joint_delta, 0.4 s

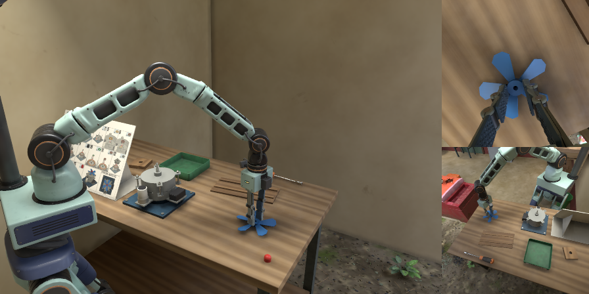R joints 16 56 -13 75 14 50 47, 582 -248 37, 0 0 -100, 99 17 0, 31. Torso joints 392. Base. Camera -111 -1040 742, 52 76 -39, 82 -57 0

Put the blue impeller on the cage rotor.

R450374501631475495481496
